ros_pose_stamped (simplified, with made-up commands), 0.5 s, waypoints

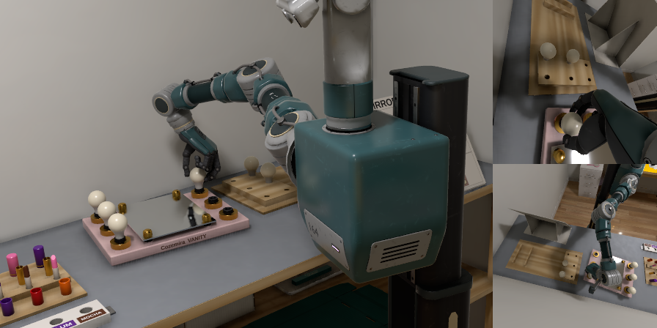R 99 -766 91, 22 -10 -97, -89 39 -24, 39, tips 15 17 124, 24 71 125, 6 71 126, -10 41 66, -22 39 60. Base. Camera 510 845 677, -31 -90 -32, -94 34 -7
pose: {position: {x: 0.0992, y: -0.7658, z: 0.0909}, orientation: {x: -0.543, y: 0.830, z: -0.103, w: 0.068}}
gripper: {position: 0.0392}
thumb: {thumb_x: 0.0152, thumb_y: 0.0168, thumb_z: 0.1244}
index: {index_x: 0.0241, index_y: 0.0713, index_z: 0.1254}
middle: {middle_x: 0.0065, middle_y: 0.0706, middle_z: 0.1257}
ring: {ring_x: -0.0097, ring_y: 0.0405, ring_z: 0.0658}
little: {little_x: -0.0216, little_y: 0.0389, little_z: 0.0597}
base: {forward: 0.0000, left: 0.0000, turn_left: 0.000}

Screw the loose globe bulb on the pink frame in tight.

pose: {position: {x: 0.0995, y: -0.7674, z: 0.0909}, orientation: {x: -0.463, y: 0.878, z: -0.109, w: 0.058}}
gripper: {position: 0.0207}
thumb: {thumb_x: 0.0169, thumb_y: 0.0446, thumb_z: 0.1183}
index: {index_x: 0.0220, index_y: 0.0582, index_z: 0.1223}
middle: {middle_x: 0.0054, middle_y: 0.0573, middle_z: 0.1213}
ring: {ring_x: -0.0097, ring_y: 0.0405, ring_z: 0.0611}
little: {little_x: -0.0200, little_y: 0.0389, little_z: 0.0550}
